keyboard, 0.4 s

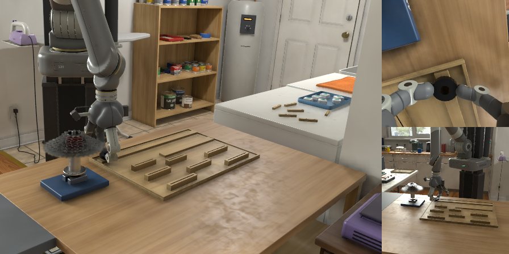R -218 505 1156, 0 100 0, -47 0 88, 33, tips 0 -30 157, 30 118 162, 0 26 159, -30 118 162. Base. Camera 529, 2 32 95, 100 -7 0

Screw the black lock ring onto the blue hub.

> r14 e1 x15 thumb 0 3 0 index 0 -10 6 middle 0 -1 0 ring 0 -10 6
